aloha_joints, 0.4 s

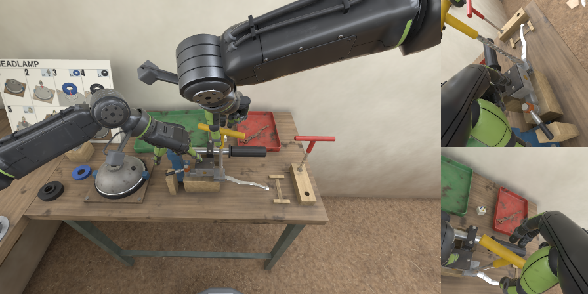R joints 127 10 -110 108 87 -82 113, 443 0 1039, -1 -1 -100, 95 -32 0, 51, tips 10 14 124, 22 80 126, 4 81 125, -10 40 66, -22 39 59. L joints 68 49 -67 109 90 -64 -34, 453 116 918, 15 1 -99, -8 100 -1, 72, tips 15 13 123, 15 -105 124, 7 -43 75, -10 -40 66, -22 -39 59. Torso joints 385. Base. Head 0 47. Camera 103 1 1354, 68 0 -73, 0 -100 0
[1.180, 0.854, -1.162, 1.898, 1.576, -1.118, -0.600, 0.75, 0.015, 0.013, 0.123, 0.015, -0.105, 0.124, 0.007, -0.043, 0.075, -0.010, -0.040, 0.066, -0.022, -0.039, 0.059, 2.222, 0.172, -1.928, 1.880, 1.523, -1.425, 1.966, 0.53, 0.010, 0.014, 0.124, 0.022, 0.080, 0.126, 0.004, 0.081, 0.125, -0.010, 0.040, 0.066, -0.022, 0.039, 0.059, 0.385, 0.000, 0.000, 0.000, 0.001, 0.822]

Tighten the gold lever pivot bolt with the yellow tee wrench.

[1.167, 0.862, -1.165, 1.917, 1.564, -1.107, -0.590, 0.75, 0.015, 0.012, 0.123, 0.016, -0.105, 0.124, 0.007, -0.043, 0.075, -0.010, -0.040, 0.066, -0.021, -0.039, 0.059, 2.247, 0.121, -1.945, 1.900, 1.462, -1.450, 2.037, 0.62, 0.015, 0.009, 0.124, 0.024, 0.085, 0.125, 0.007, 0.085, 0.125, -0.010, 0.040, 0.066, -0.022, 0.039, 0.060, 0.385, 0.000, 0.000, 0.000, 0.001, 0.822]
